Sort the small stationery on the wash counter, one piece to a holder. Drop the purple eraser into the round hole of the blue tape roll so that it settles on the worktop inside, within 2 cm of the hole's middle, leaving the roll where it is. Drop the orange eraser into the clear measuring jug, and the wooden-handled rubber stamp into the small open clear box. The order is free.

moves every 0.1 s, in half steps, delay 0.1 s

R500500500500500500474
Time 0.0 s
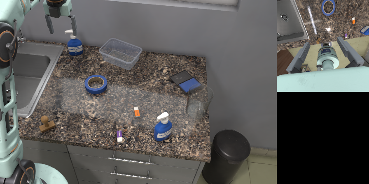C549 R430665467500600500599500489080e414604374

R498506496
R493516490502500500500
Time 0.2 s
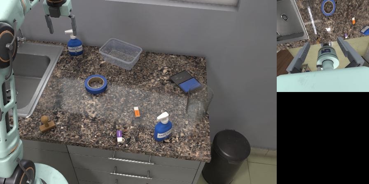C549 R430665467500600500599500489080e414604374

R486534477506500500500
R477556464508500499500
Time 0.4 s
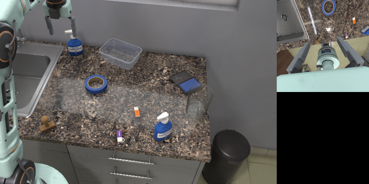C549 R430667466500600501599500489072e414604374

R468578452508500499500
R462596443508500499500
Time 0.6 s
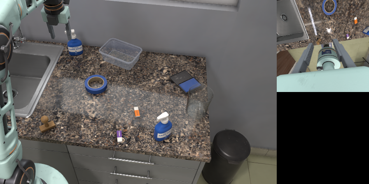C549 R428672463500600503599500489054e413603370

R457606439508500499500
R457610435510500499500
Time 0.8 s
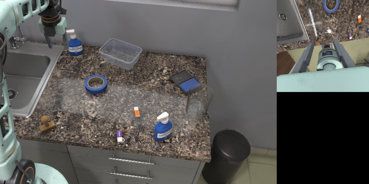C549 R423683457501600506599500489054e411600362

R457610435510500499500
R457610437510500499500
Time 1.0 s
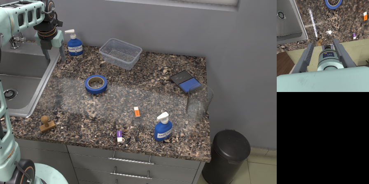C549 R421691453501600508599500489054e411600360

R457610437508500499500
R459610437508500499500
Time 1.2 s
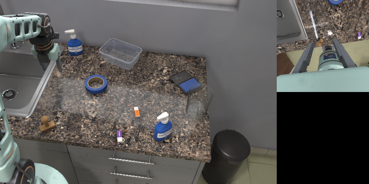C549 R416703446501599512599500489054e409599356

R459612437508500499500
R459612439510500499500
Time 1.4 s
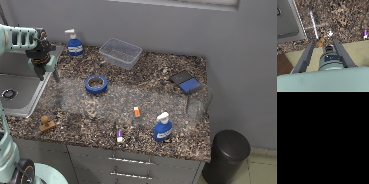C549 R412713441501599514599500489054e409598355

R459612439510500499500
R462610441508500499500
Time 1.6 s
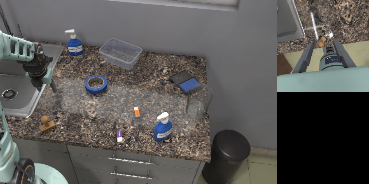C549 R409722436502598517599500489054e408599356

R466602448508500499500
R471590458508500499500
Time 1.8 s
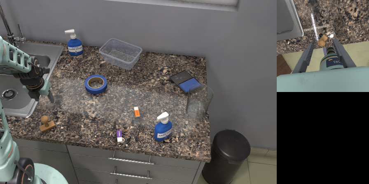C549 R406730432502598519599500489054e408599358

R480570471508500499500
R487548481508500499500
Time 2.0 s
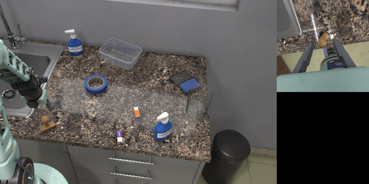C549 R404738428502598521599500489054e407600362

R493528490
hold
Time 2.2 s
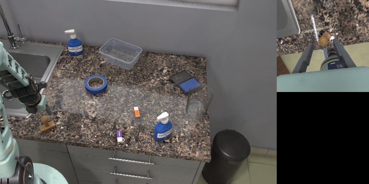C549 R403742427503597524599500489054e404601366

R500504498
hold
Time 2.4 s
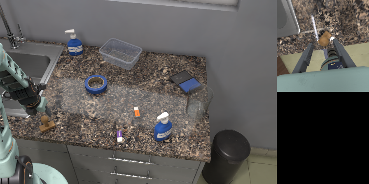C549 R402743427503597524599500489054e404601366

hold
R500502500
R500516500
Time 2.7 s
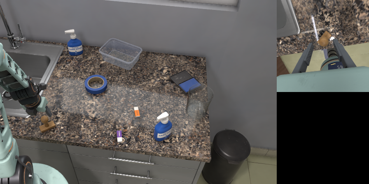C549 R403743427503597524599500489054e404601367

R500534502
R500550500
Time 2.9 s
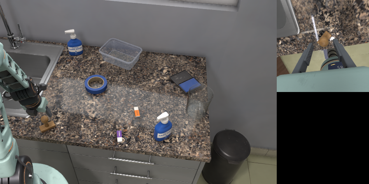C549 R403744427503597524599500489054e404602367

R500554500
R502548500
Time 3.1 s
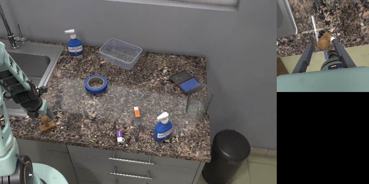C549 R403749427503597524599500489054e403603372

R502536500500500500470
R500524500
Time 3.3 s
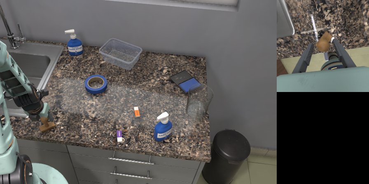C549 R403754427503597524599500489054e400607379

R500514500
hold
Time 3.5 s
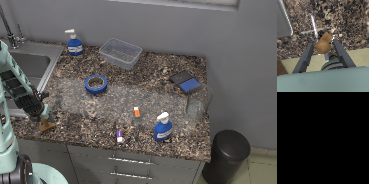C549 R403755427503597524599500489048e400607380

hold
R500500498
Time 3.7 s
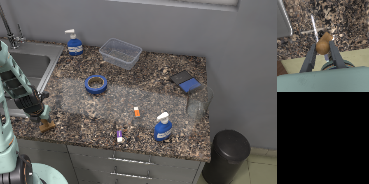C549 R403755427503597524599500489032e399608381

hold
hold
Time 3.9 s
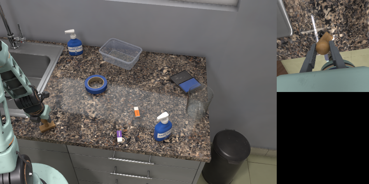C549 R403755427502597524599500489032e399608381

R500500500500500500490
hold
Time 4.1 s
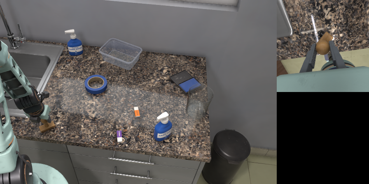C549 R403755427502597524599500489032e399608381

hold
hold
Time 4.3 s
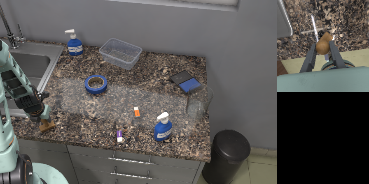C549 R403755428502597524599500489032e400608381

hold
hold
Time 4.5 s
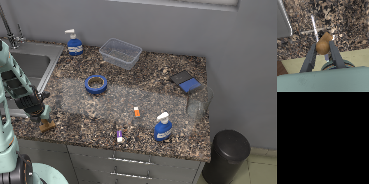C549 R403755427502597524599500488032e400608381

hold
hold
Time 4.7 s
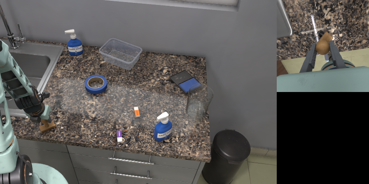C549 R403755427502597524599500488032e400608381

R500488502
R504476506
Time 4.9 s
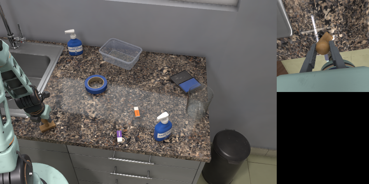C549 R403755427502597524599500489032e400608381

R520462531502498498500
R540456557504500498500
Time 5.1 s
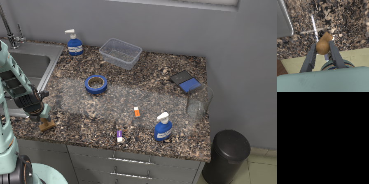C549 R403753427502597524599500489032e400607380

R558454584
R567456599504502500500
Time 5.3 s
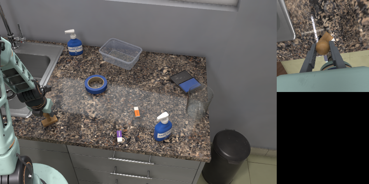C549 R407749433503597525599499489032e404606378

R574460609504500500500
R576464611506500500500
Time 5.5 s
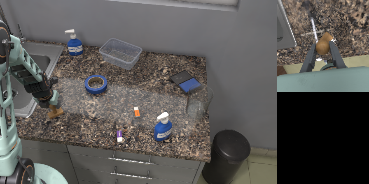C549 R413746442503597526599499489032e409606378

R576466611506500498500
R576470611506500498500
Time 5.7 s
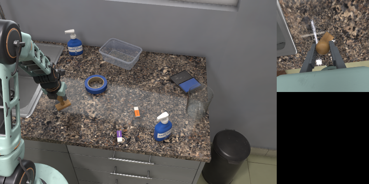C549 R420743451504596527599499489030e415607380

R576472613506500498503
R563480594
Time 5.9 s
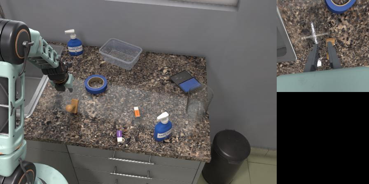C549 R426740461504596528599499489022e419609383

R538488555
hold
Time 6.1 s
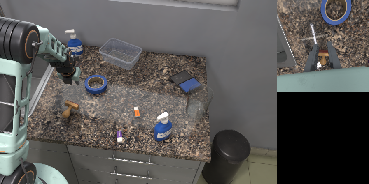C549 R432738469505595529599499489024e423611386

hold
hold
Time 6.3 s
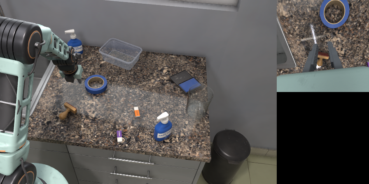C549 R433738471505595530599499489024e424612388

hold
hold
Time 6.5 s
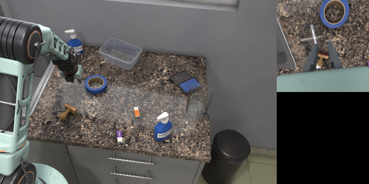C549 R433738471505595530599499489024e424612387

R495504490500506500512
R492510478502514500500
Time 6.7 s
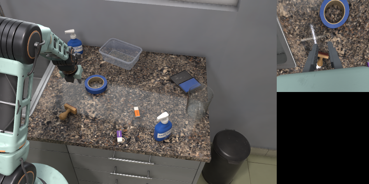C549 R433738470505595530599499488024e424612387

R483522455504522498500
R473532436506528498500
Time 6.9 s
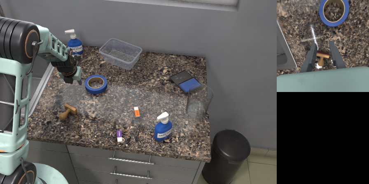C549 R432740467507595530598498482036e421612387

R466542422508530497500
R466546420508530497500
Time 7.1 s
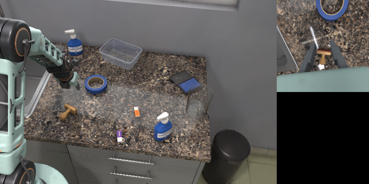C549 R429744461511594532596498473036e414610387

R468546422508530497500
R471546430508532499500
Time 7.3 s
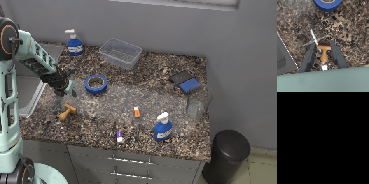C549 R426747456513594533594498467036e410610387

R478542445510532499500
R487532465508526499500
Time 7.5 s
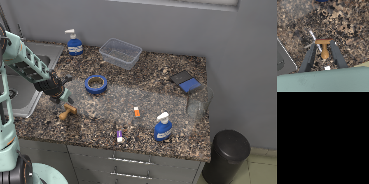C549 R424751450516593533591499458036e401611387

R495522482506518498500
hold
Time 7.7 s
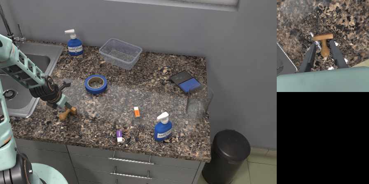C549 R423754447520592535587500450036e392614390

hold
hold
